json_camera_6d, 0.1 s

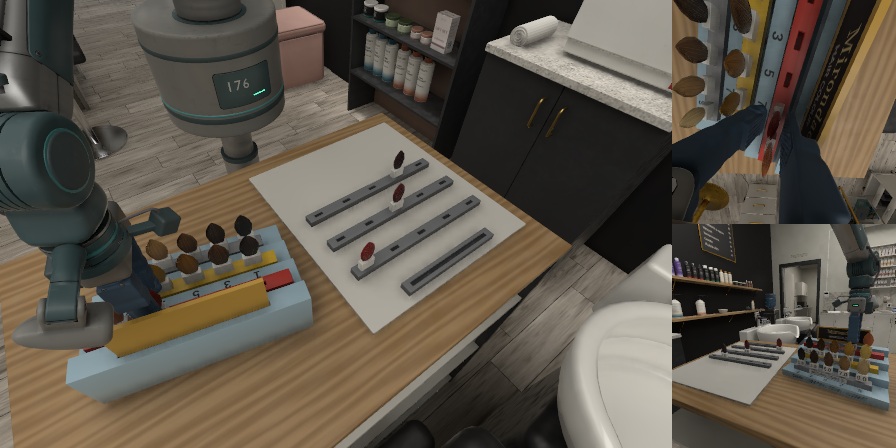R -248 114 453, -2 65 76, 36 71 -60, 23. Base. Camera 551, 2 -65 -76
{"arm": {"position": [-0.248, 0.114, 0.453], "rotation": [0.931, -0.268, 0.248, 0.365, 0.712, -0.600], "gripper": 0.023}, "base": [0.000, 0.000, 0.000]}

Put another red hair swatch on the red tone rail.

{"arm": {"position": [-0.242, 0.081, 0.417], "rotation": [0.929, -0.272, 0.250, 0.369, 0.711, -0.599], "gripper": 0.023}, "base": [0.000, 0.000, 0.000]}
